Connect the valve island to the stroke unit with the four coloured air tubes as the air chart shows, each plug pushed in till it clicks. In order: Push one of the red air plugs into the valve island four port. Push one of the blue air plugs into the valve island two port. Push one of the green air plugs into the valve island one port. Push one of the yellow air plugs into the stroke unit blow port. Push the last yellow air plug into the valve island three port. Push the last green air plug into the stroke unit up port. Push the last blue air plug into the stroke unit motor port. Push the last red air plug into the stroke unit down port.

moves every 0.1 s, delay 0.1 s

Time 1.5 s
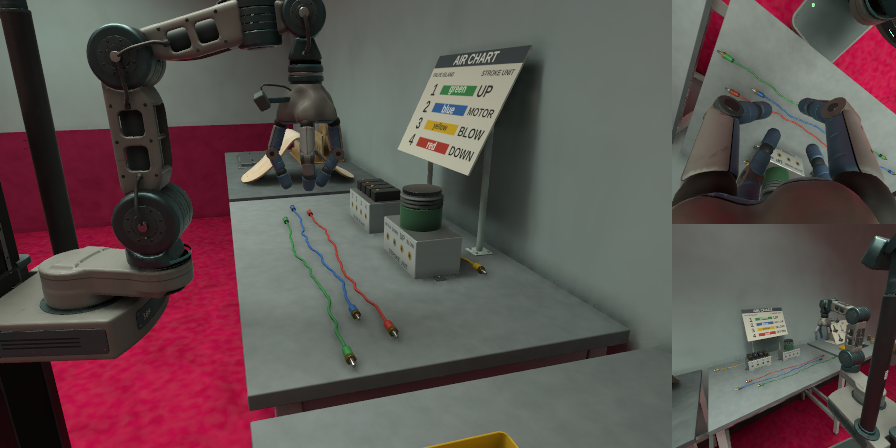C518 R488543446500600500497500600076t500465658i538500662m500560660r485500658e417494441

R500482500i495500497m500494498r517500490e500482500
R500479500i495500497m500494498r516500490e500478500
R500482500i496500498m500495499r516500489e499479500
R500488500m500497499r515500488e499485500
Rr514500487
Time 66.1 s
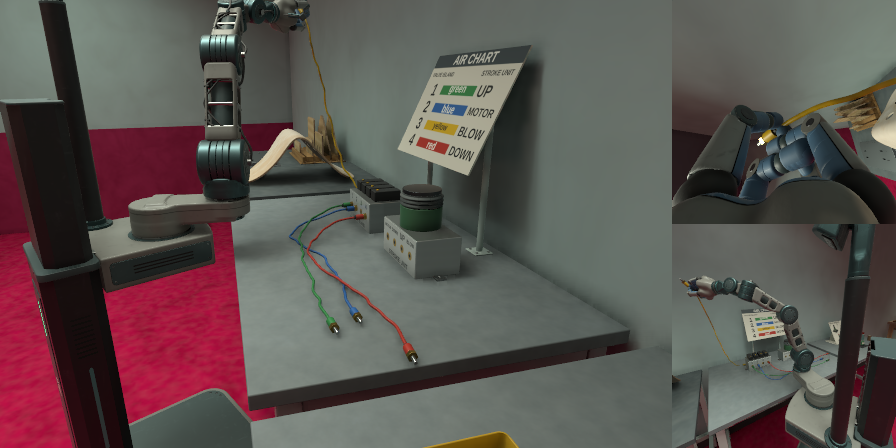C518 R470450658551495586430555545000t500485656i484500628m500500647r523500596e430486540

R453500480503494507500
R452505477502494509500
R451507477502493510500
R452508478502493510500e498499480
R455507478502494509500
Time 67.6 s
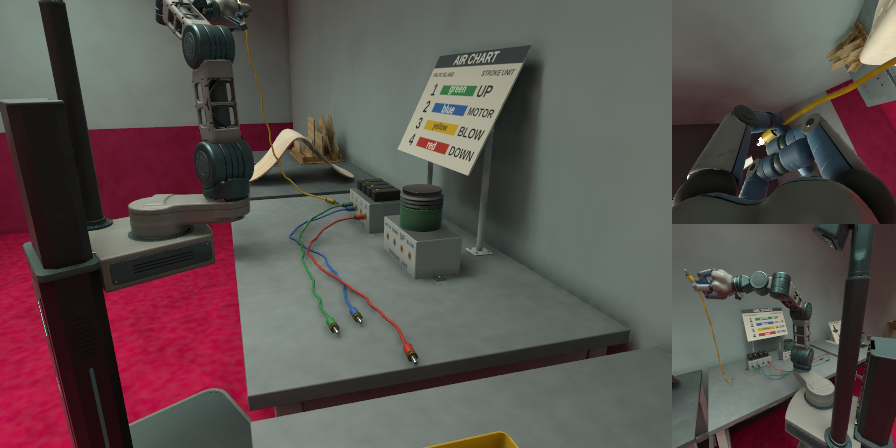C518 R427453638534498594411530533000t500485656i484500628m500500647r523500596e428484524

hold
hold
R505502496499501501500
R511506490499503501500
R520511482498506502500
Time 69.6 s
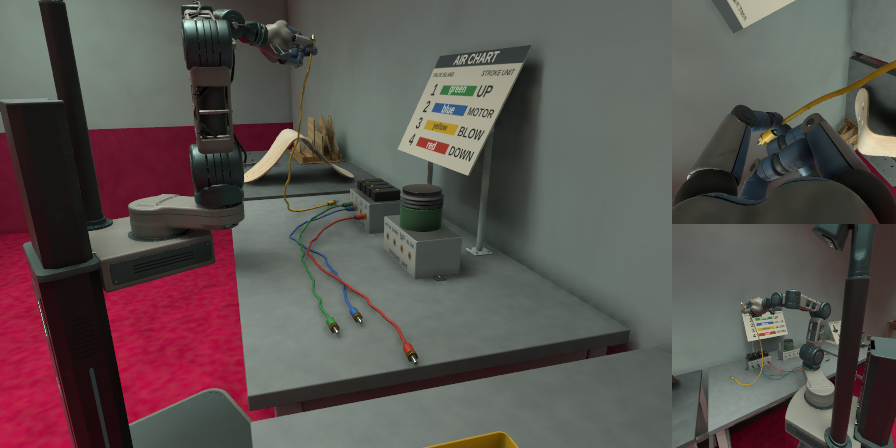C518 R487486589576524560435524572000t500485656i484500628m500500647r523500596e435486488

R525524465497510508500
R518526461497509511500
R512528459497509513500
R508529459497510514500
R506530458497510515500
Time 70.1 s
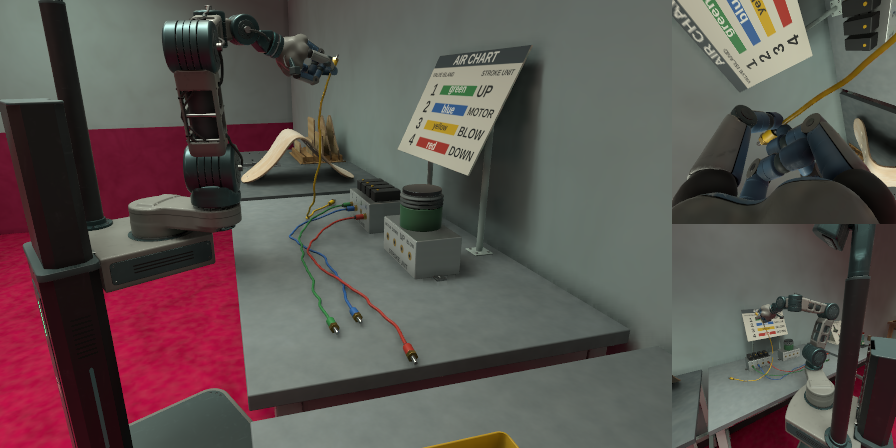C518 R498501568580541544445517582000t500485656i484500628m500500647r523500596e430488478

R506530457497509515500
R506530457496509515500
R506529458497510515500
R507529459497509515500
R507530457497509515500
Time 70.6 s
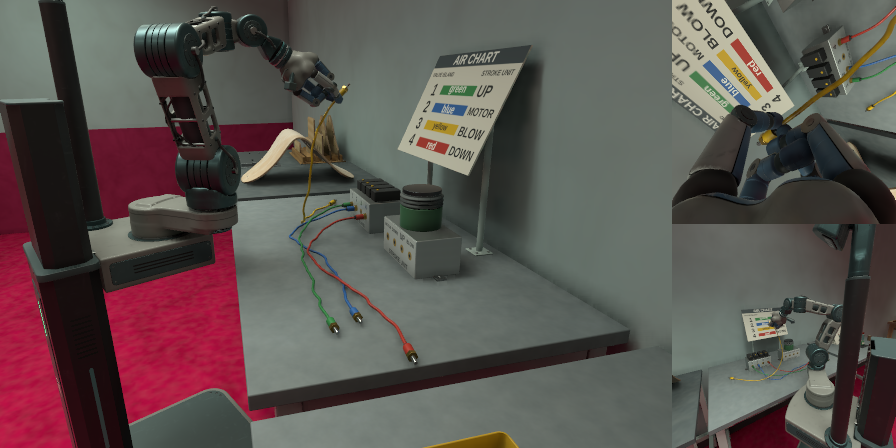C518 R501517545572564528457508590000t500485656i484500628m500500647r523500596e418490471

R507530457497509515500
R506530458497509515500
R507530457497509514500
R507530457498509514500
R507530457498509515500
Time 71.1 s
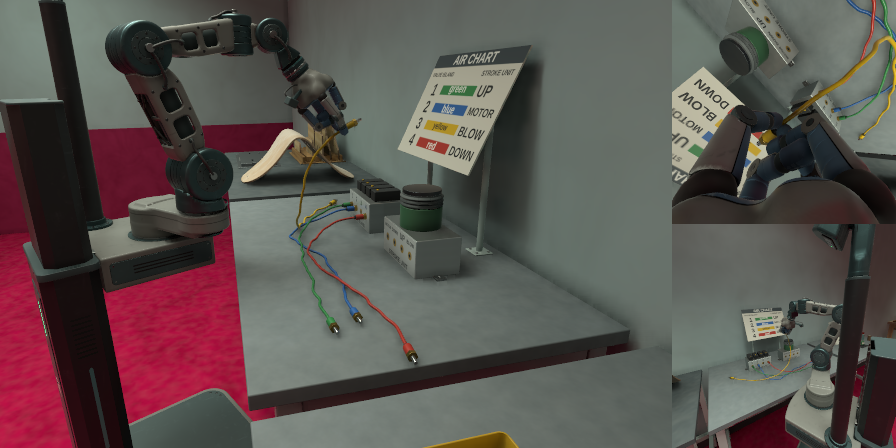C518 R504534521555582513472504596000t500485656i484500628m500500647r523500596e407487478

R507530458497509514500
R507531458498507512500
R506531459499505510500
R505533459499504508500
R505536461499502505500
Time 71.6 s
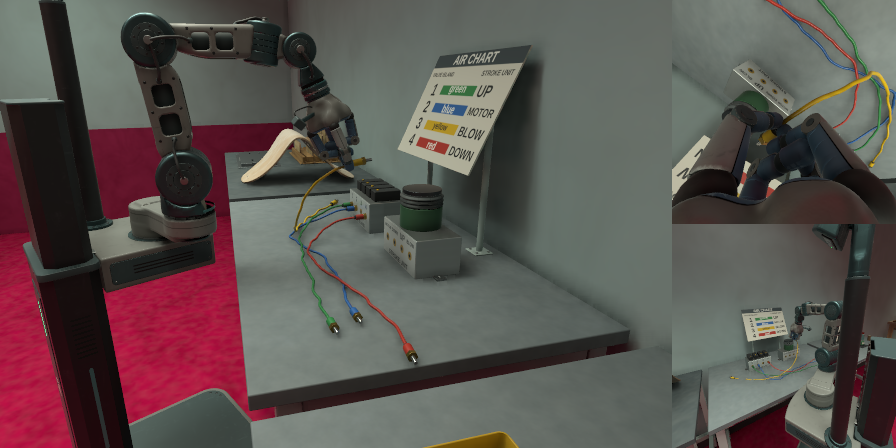C518 R507552498536593504484502599000t500485656i484500628m500500647r523500596e414484483

R505539465500500503500e516500492
R505541468500500503500
R508543473500500503500
R512546479500499503500
R516547485500499503500
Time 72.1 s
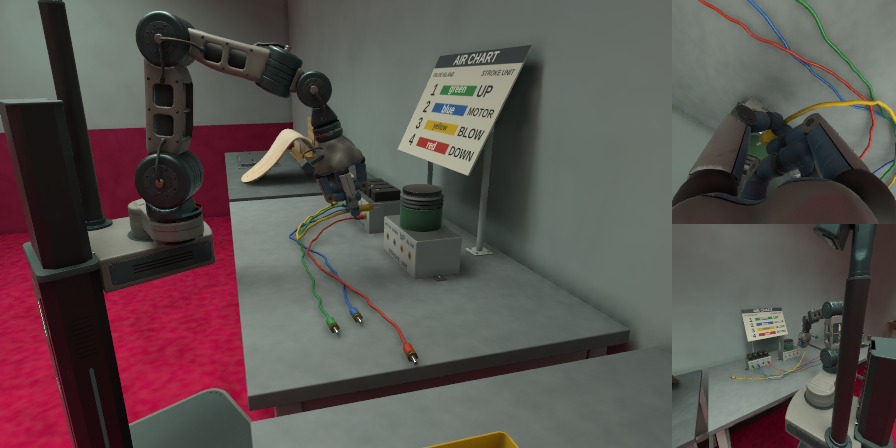C518 R511574481528596504485500599000t500485656i484500628m500500647r523500596e427485479

R519545491500500502500
R522538498499500501500
R522531502499500501500
R516520502
R510511502
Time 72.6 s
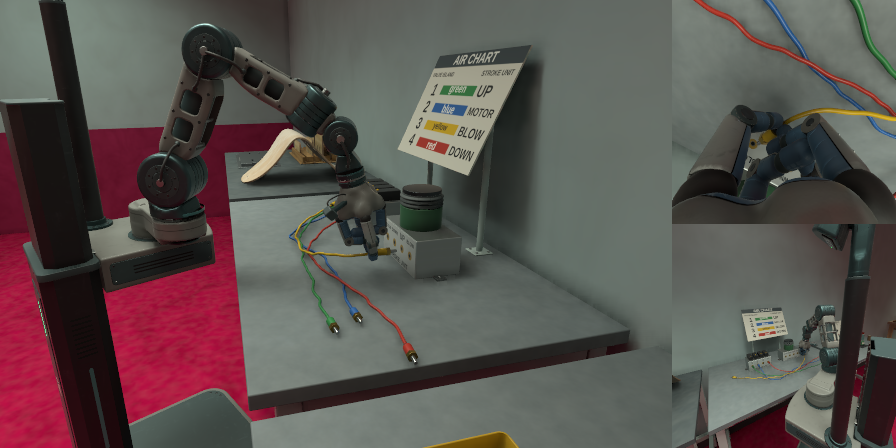C518 R520595478524597504485499599000t500485656i484500628m500500647r523500596e446491479

hold
hold
R501499501
hold
hold
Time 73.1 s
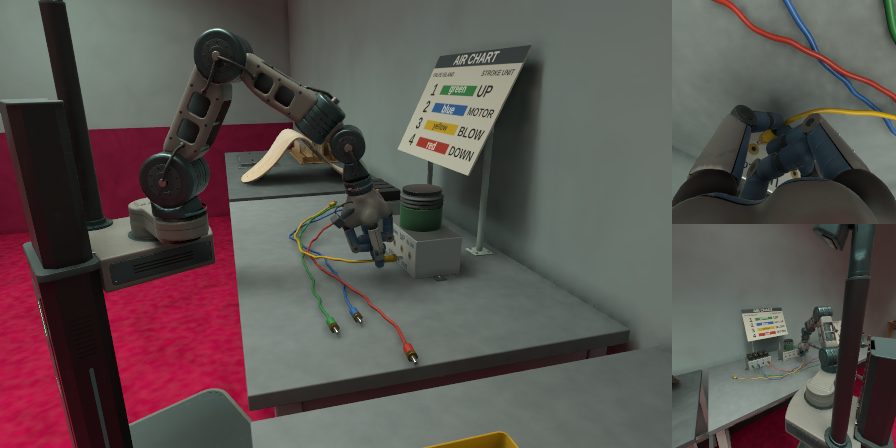C518 R522597478524597504485500599000t500485656i484500628m500500647r523500596e448492479

R501500501
R502499501500499500500
R504499501
R504499501500499500500
R504499501500499500500
R503499501500499500500
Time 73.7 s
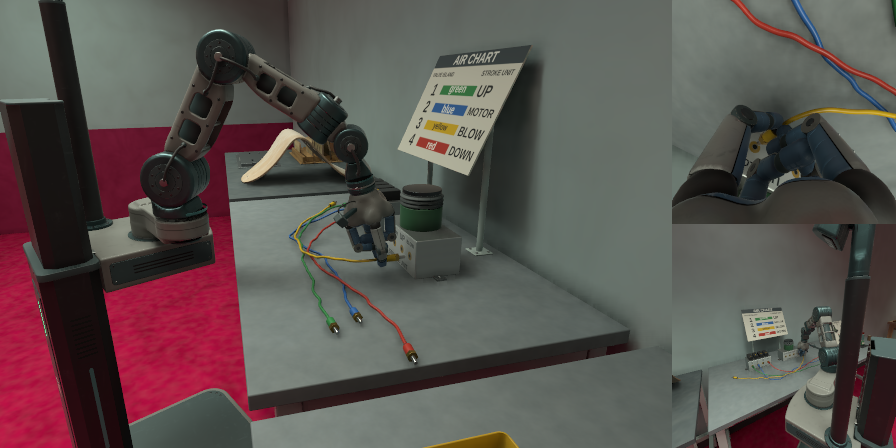C518 R524596479524597504483500599000t500485656i484500628m500500647r523500596e449492479

hold
hold
hold
hold
R501500500
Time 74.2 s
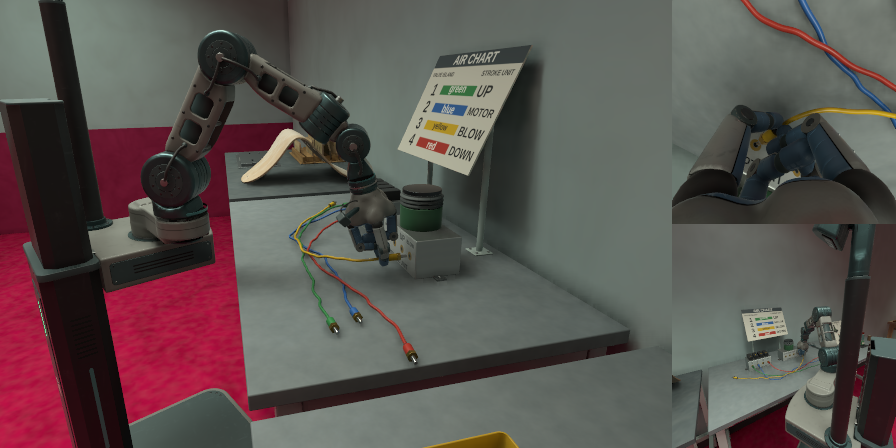C518 R525596479524597504483500598000t500485656i484500628m500500647r523500596e449492479

R503500500
R504500500
R505500501
R505499501
R504499502
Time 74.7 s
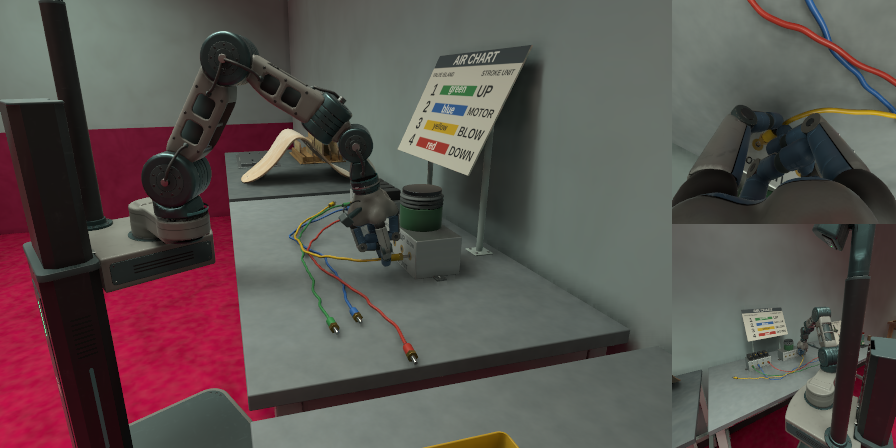C518 R526596479524597504483500598000t500485656i484500628m500500648r523500596e451493479

R504500502
R503500501
hold
R502499500
hold
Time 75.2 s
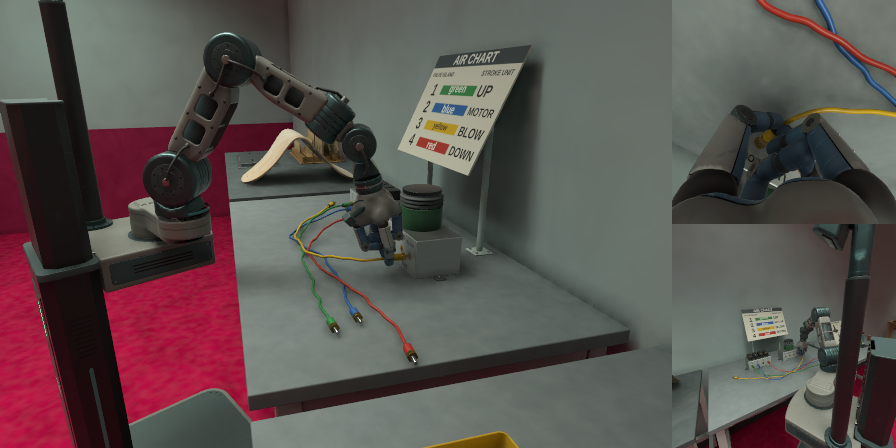C518 R527596479524597504483500599000t500485656i484500628m500500648r523500596e452493480

hold
R501500501
Rm500492499
hold
R503500501t500527480
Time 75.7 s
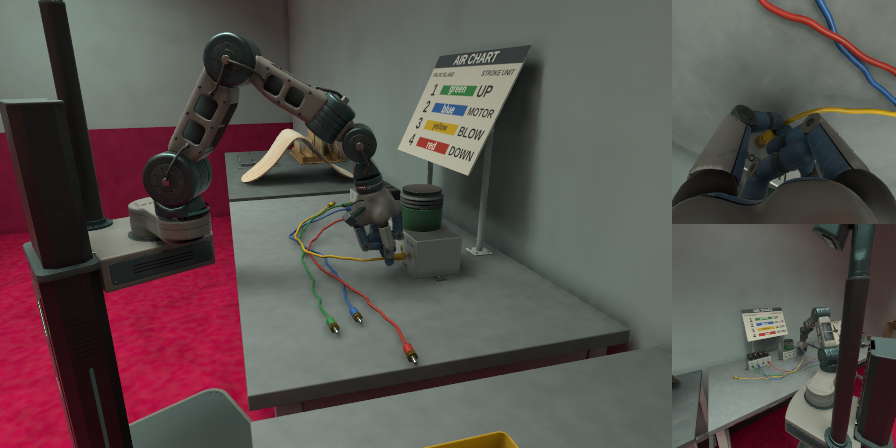C518 R528596479524597504483500599000t500485656i484500628m500500648r523500596e452493480

R506500501
R509500502m500492498
R510500503
R510499502
R512499503
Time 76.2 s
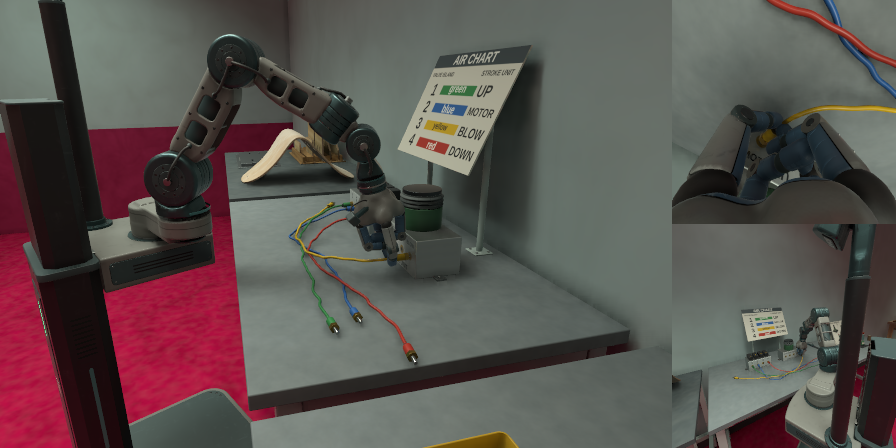C518 R529596480523597504483500599000t500484656i484500628m500499648r523500596e454494480

R513499503500499499500m500495497
R514499503m500493496
Rm500490494
R511499503m500490496
Rm500492498
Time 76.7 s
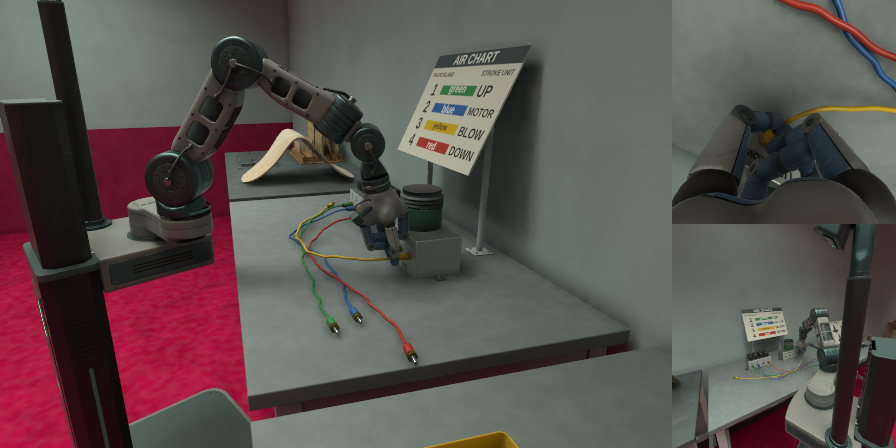C518 R531596480522597504483499599000t500485656i484500628m500500647r523500596e455495480

Rm500492499
R508499502
R505499501
R502499501
R500499500
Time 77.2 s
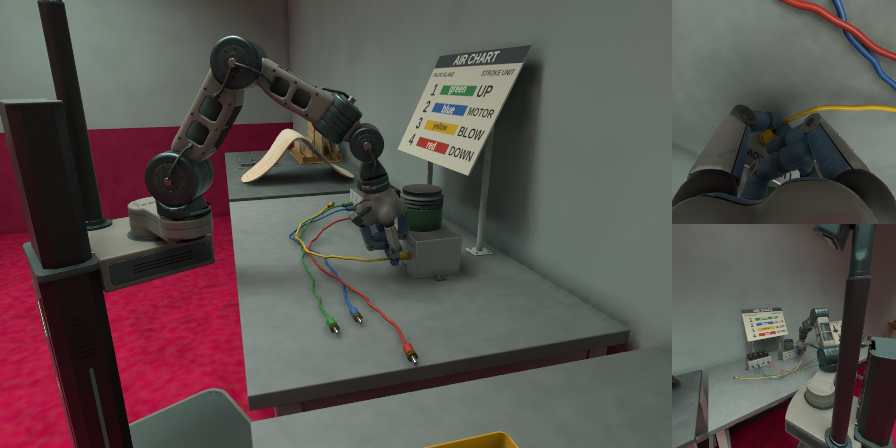C518 R530596480523597504483500598000t500485656i484500628m500499648r523500596e454494480

R499499500
R498500500m500495497
R497500499m500493496
Rm500490494
hold
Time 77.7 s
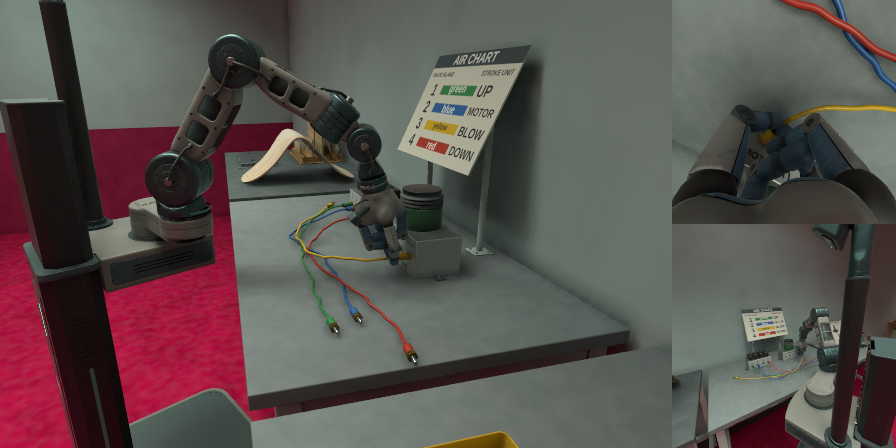C518 R530596480524597505482500598000t500485656i484500628m500500648r523500596e453494480

Rm500490496
Rm500491497
hold
Rt500510492m500495498
Rt500486499m500493497
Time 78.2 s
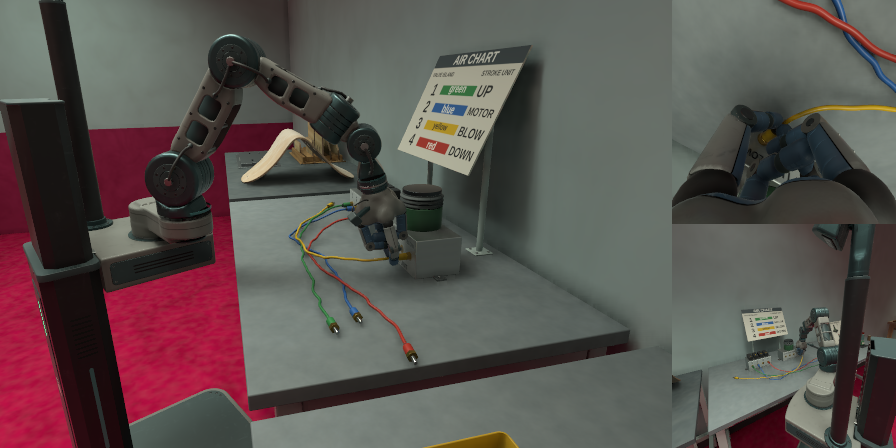C518 R530596480524597505482500598000t500485656i484500628m500499648r523500596e453494480

Rt500485500m500491496
Rt500487501m500493497
Rt500493502m500495497
R498501498t500496501m500498497
Rm500498498
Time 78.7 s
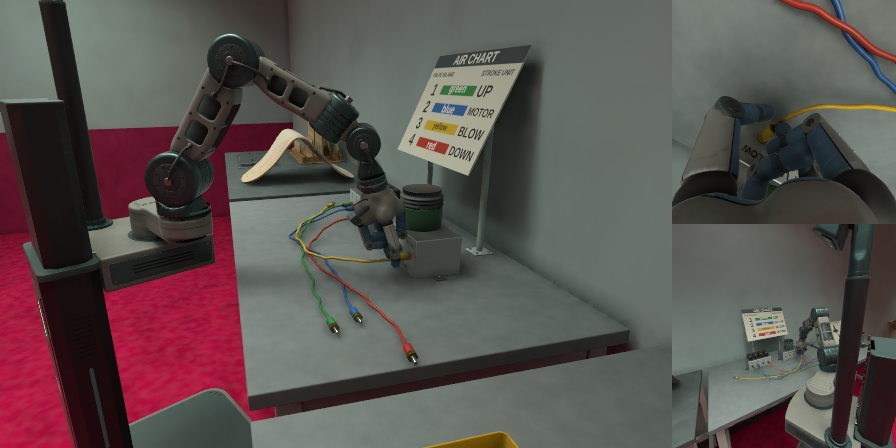C518 R530596480524597505482500598012t500467657i484500628m500498649r523500596e453494480

Rt500498500m500498498
Rm500498498
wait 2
R498498498
R497494498
R494487500499499500500
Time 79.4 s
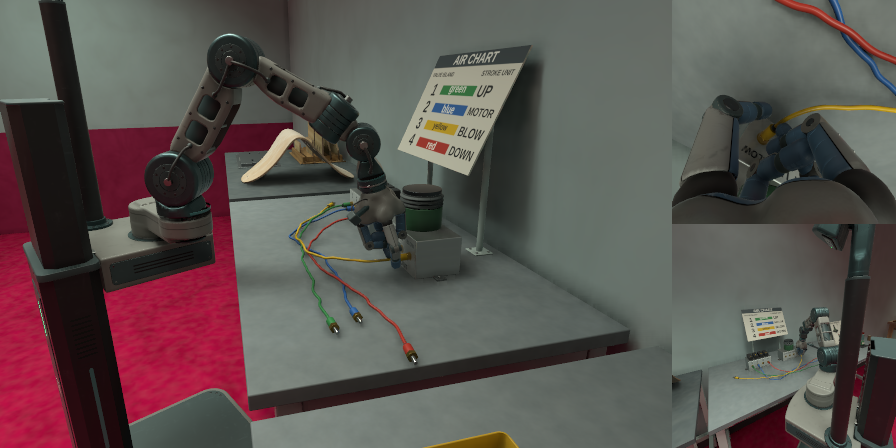C518 R529595480524597505482500598014t500465657i484500628m500498648r523500596e452493480

R490481506498496500500
R484477517496492499500
R481477527494489499500
R479480538494488499500e475491513
R480485546494489499500
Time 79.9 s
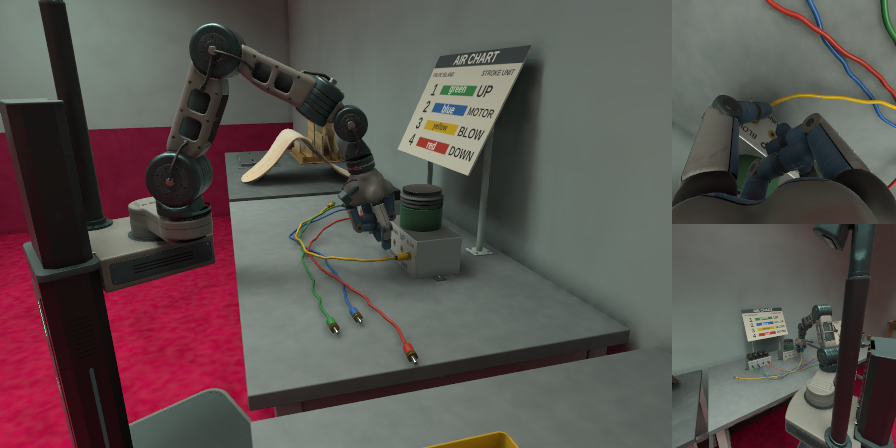C518 R522585488526597501470507595014t500465657i484500628m500498648r523500596e440488485

R481490550495490499500
R483493553496491500500
R485496553496492500500
R485497552496493499500
R486498553497493498500
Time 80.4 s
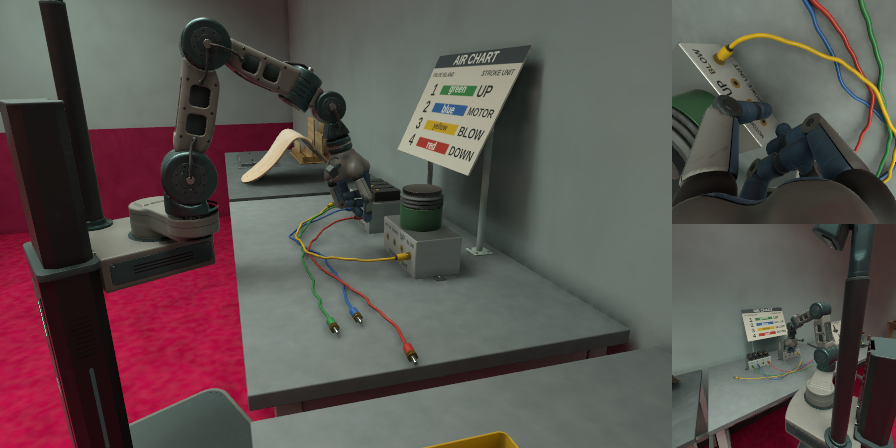C518 R513580515528596498454515588014t500465657i484500628m500498648r523500596e435485494

R486499553497493499500
R487501553497493499500
R487502554497493498500
R487502554497493498500
R487502554497494498500
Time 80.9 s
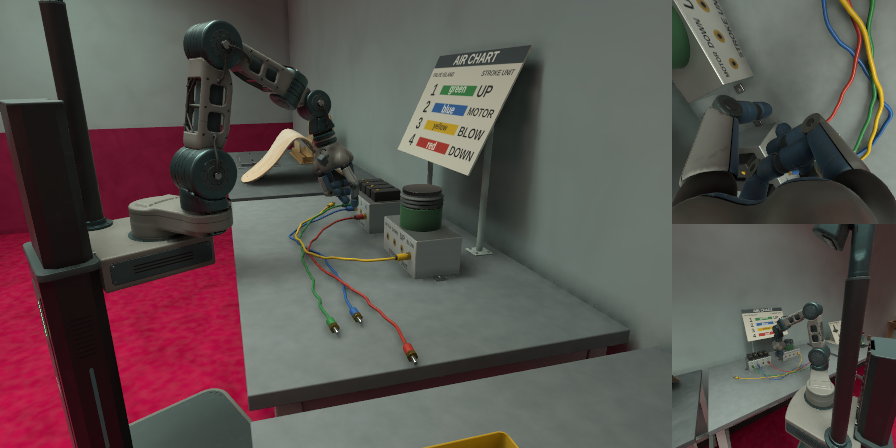C518 R505580544531595496444522580014t500465657i484500628m500498648r523500596e438485507

R488504553497494498500
R488504553498493498500
R488505553498493498500
R488506553497493498500e506510540
R489507554497493497500
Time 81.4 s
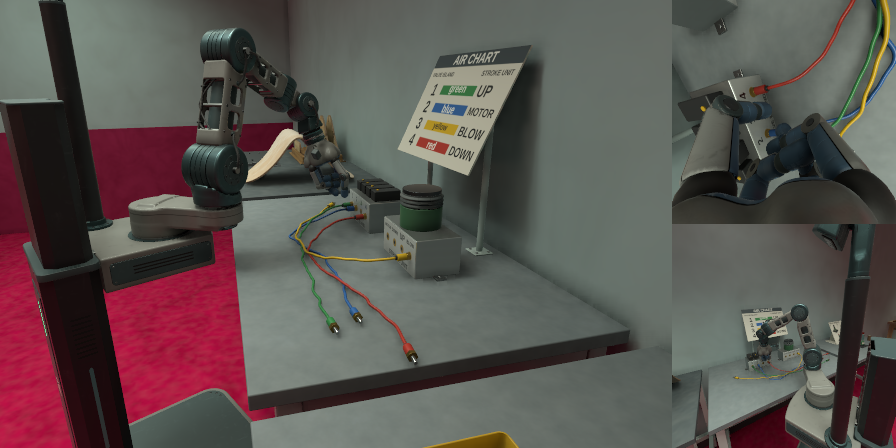C518 R499582573535593495436528571014t500465657i484500628m500498648r523500596e441488527

R489508553498492497500
R489510553498492497500
R489512552497492497500
R489514551497492496500
R490516549498491496500
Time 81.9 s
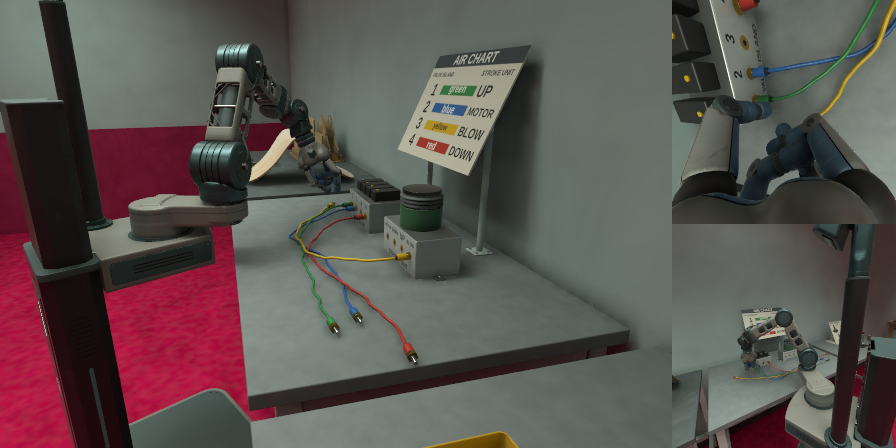C518 R493587601540591495428535560014t500465657i484500628m500498648r523500596e441495551

R491518542499493497500
R494519532499495498500
R496516520
R498510511501499499500
R500504504
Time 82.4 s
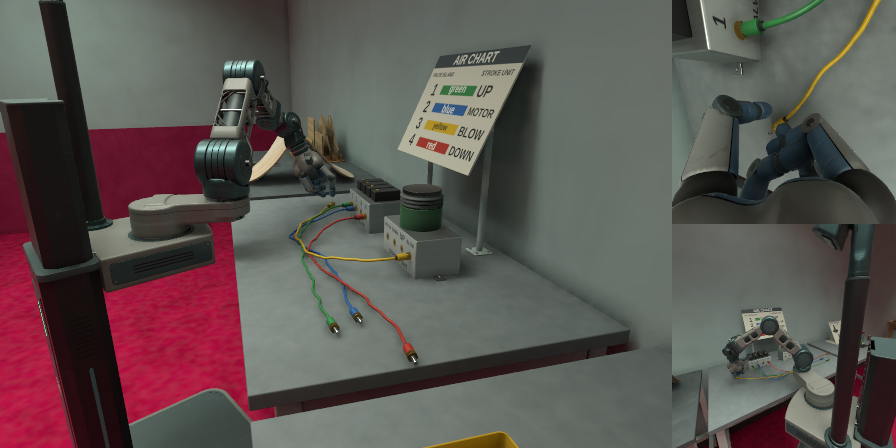C518 R490597619544590496424539552014t500465657i484500628m500498648r523500596e440502566

R500501500
R500500499500500500500
hold
hold
R500496500
R500490500
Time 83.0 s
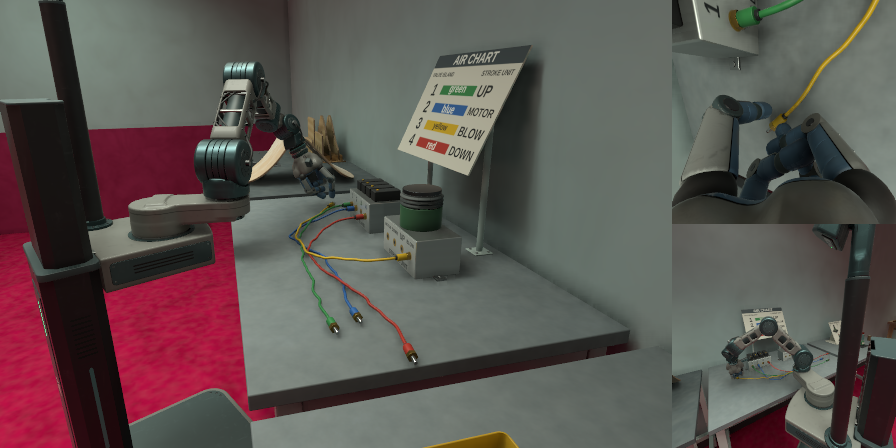C518 R490597620545589497424540552014t500465657i484500628m500498648r523500596e440502566

R500481500
R500474500
R500470500
R500471500
R500478500
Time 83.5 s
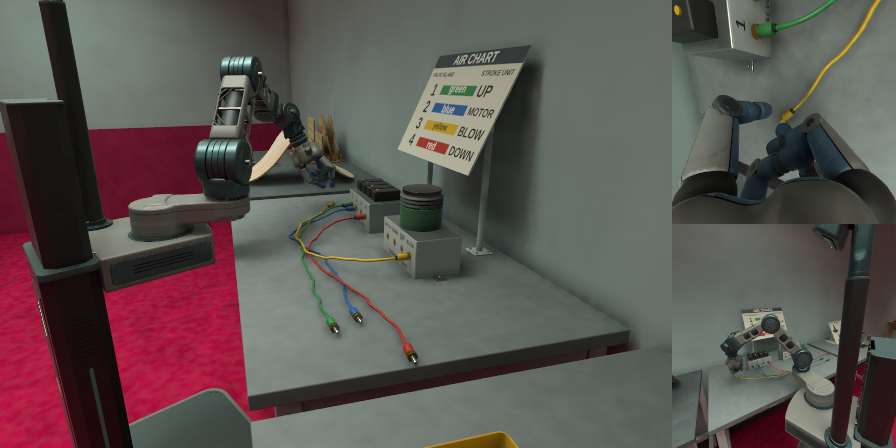C518 R490585620545589497424539552014t500465657i484500628m500498648r523500596e438497562

R500487500
R500494500
hold
hold
hold
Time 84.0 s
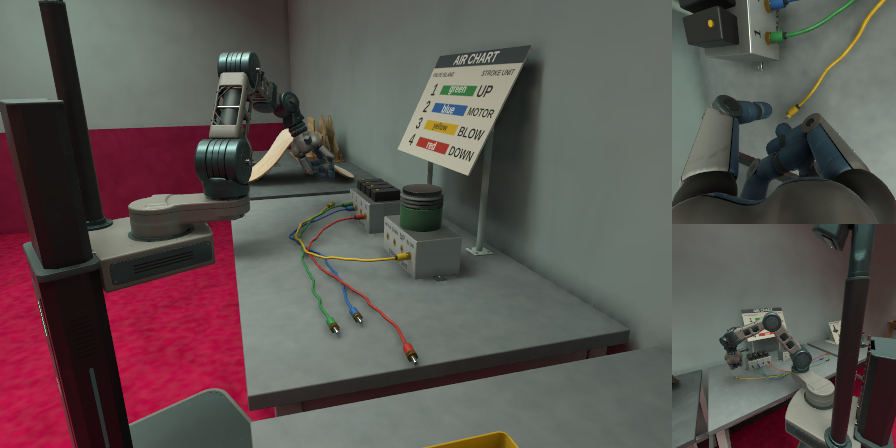C518 R490580619545589497424539552014t500465657i484500628m500498648r523500596e438496562

R500505500e501504499
R500510500e502507501
R501520500
R500528501
R500532500
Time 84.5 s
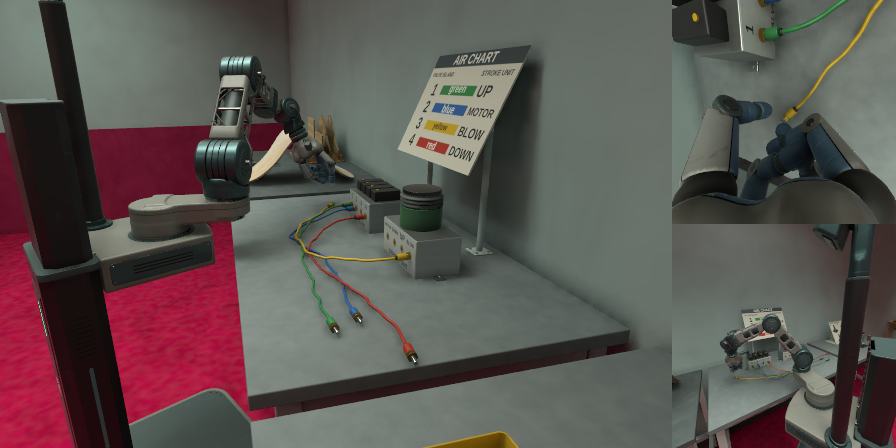C518 R490588620545589497424540552014t500465657i484500628m500498648r523500596e439500564

R500531500
R500523500
R500514500
R500506500
R500502499
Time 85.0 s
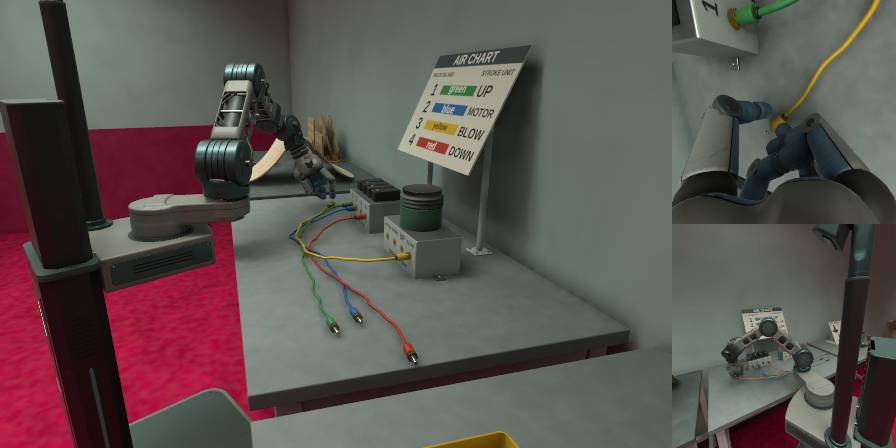C518 R490598620545589497424540552014t500465657i484500628m500498648r523500596e440503566

hold
hold
R500495500
R500489500
R500480500
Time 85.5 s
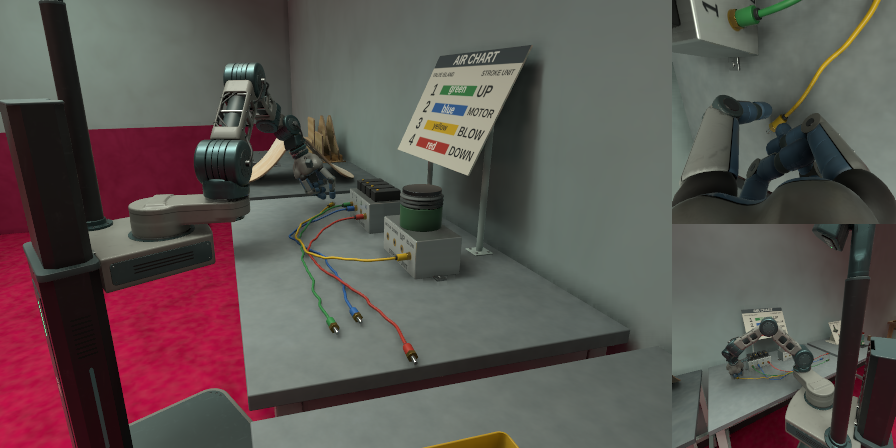C518 R490596619545589497424539552014t500465657i484500628m500498648r523500596e440502566

R500472501
R500468500
R500469500
R500477500
R500486500
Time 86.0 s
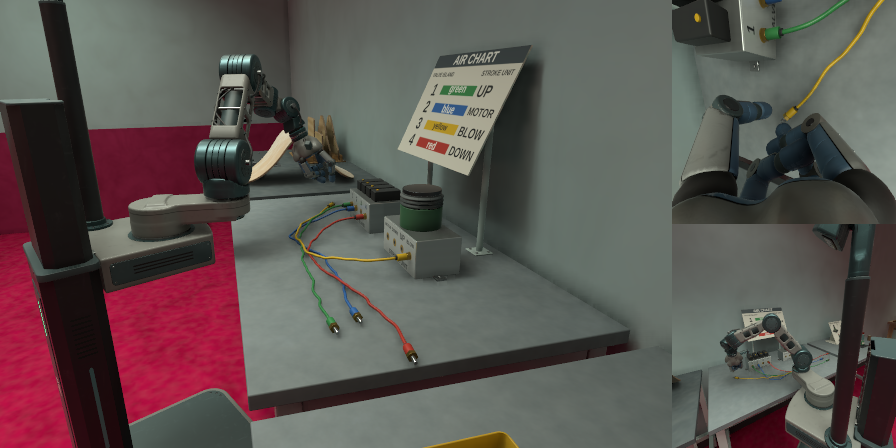C518 R490581620545590497424539552014t500465657i484500628m500498648r523500596e438497562

R501493500
hold
R500500500
hold
hold
R500505500
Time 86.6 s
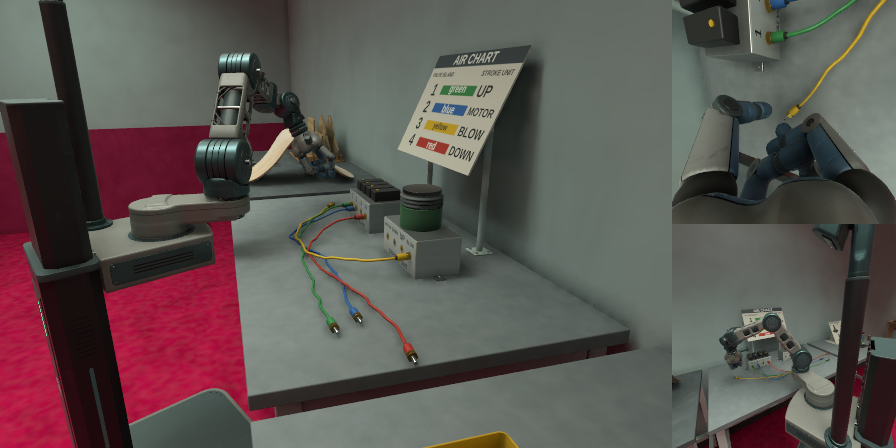C518 R490580620545589497424539552014t500465657i484500628m500498648r523500596e438497562

R500511500
R500520500
R500528500
R500532500e504513506
R500531500
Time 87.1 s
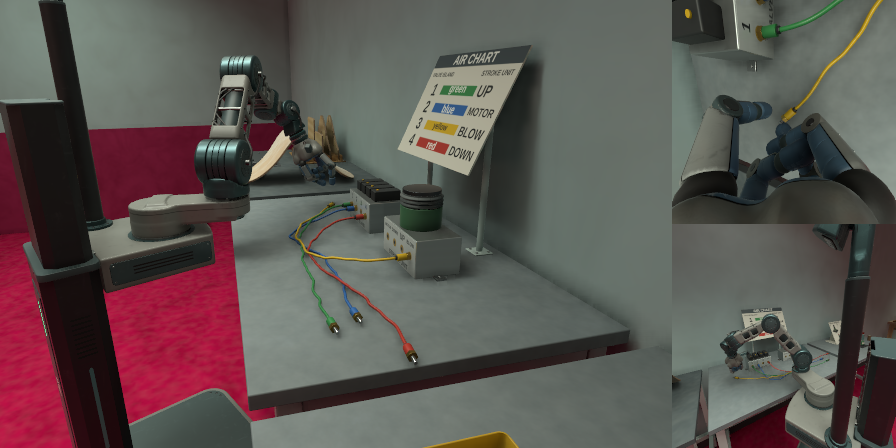C518 R490590620545589497424540552014t500465657i484500628m500498648r523500596e439501565

R499523500
R499514500
hold
R500501499
R500500500
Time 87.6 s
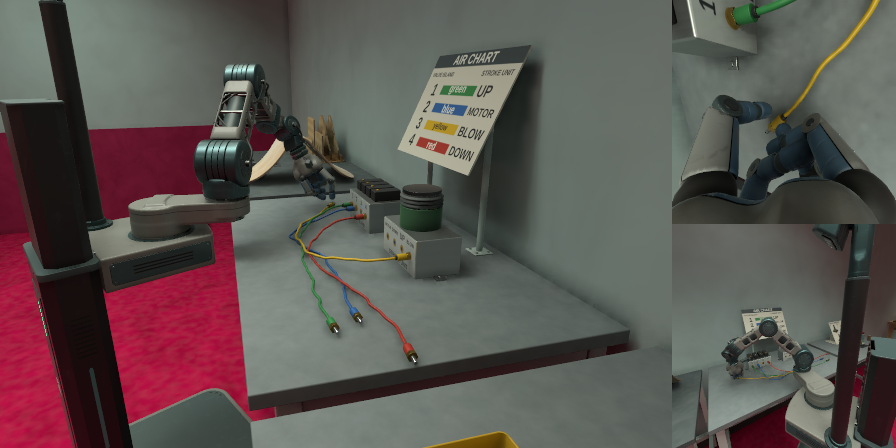C518 R490598620545589497424540552014t500465657i484500628m500498648r523500596e440503566

hold
R501499500
R500495500
R500490500
R500480500
R500472500
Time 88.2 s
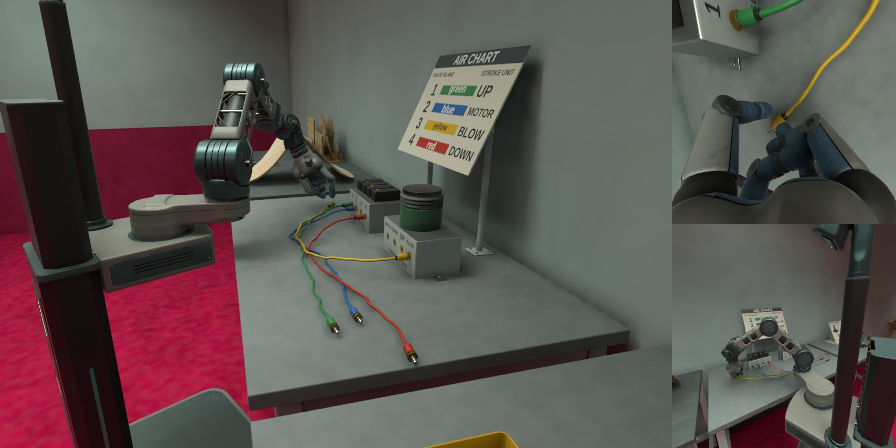C518 R490595620545589497424540552014t500465657i484500628m500498648r523500596e440501565

R500468500
R500469500
R500476500
R500485500
hold
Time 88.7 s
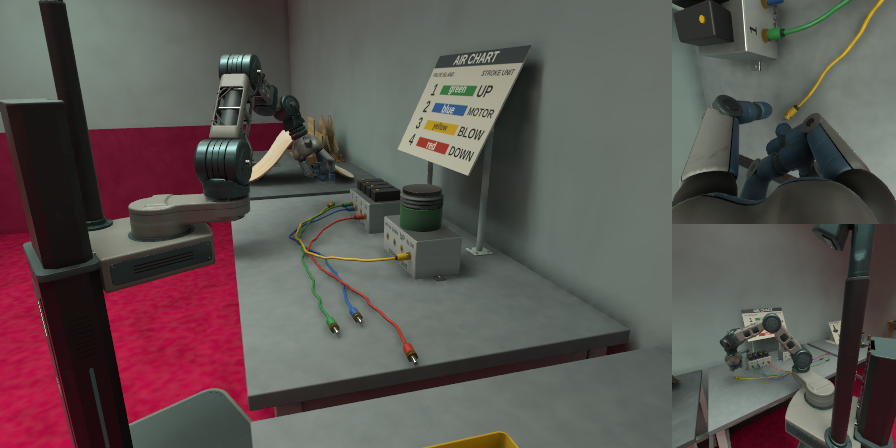C518 R490580620544590497424539552014t500465657i484500628m500498648r523500596e438497562

hold
R500500500
hold
hold
R500504500
R500510500
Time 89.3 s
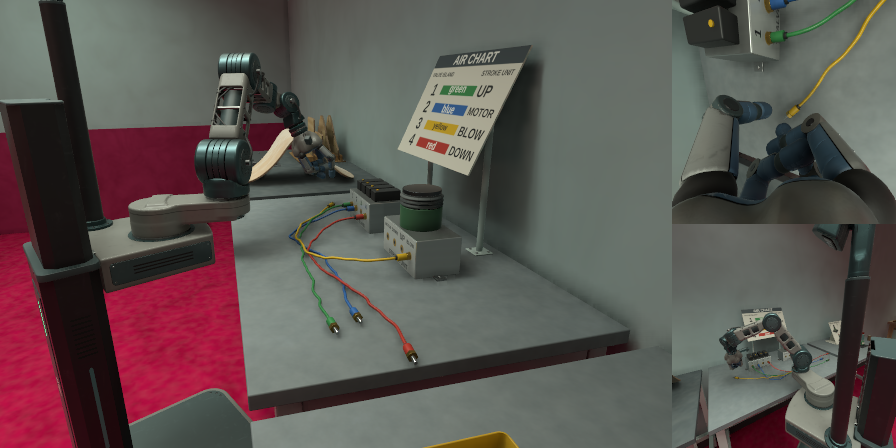C518 R490580620545589497424539552014t500465657i484500628m500498648r523500596e438497562

R500520500
R500529500
R500532500
R500531500
R500523500
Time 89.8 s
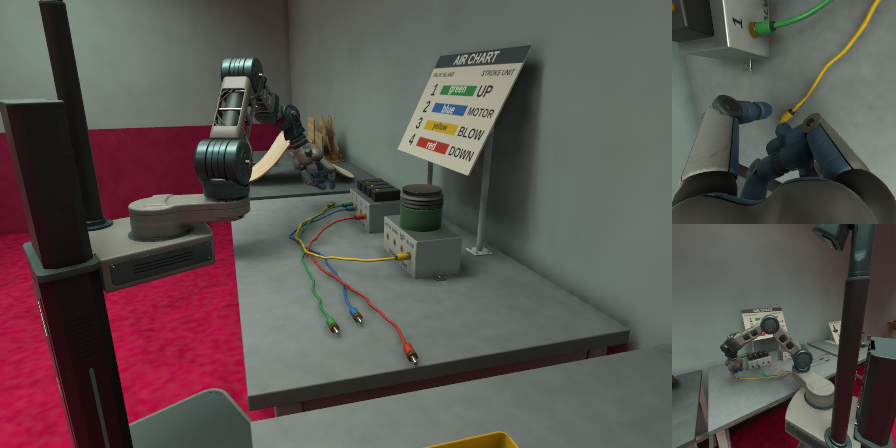C518 R490593620545589497424540552014t500465657i484500628m500498648r523500596e440501566

R500514500e502508501
R500506500500499500500
R500502499
hold
hold
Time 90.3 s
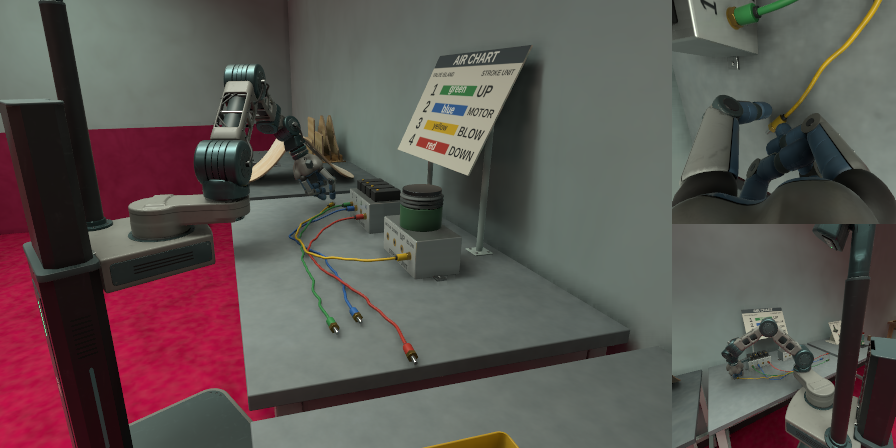C518 R490599620545589497424540551014t500465657i484500628m500498648r523500596e440504566

R500495499
R500489500
R500480500
R500472500
R500467500
